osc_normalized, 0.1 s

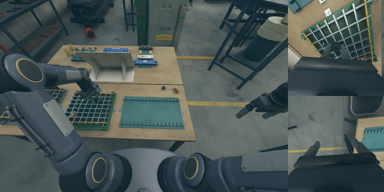R 294 -488 259, 0 0 -100, 0 100 0, 110. L 465 340 107, 0 0 -100, -86 51 0, 31. Base. Camera 46 2 723, 60 2 -80, 3 -100 0

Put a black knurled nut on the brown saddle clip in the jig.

[0.000, 0.000, 0.000, 0.000, 0.000, 0.000, -1.00, -0.072, 0.127, 0.000, 0.005, -0.001, 0.108, 1.00, 0.000, 0.000, 0.000]
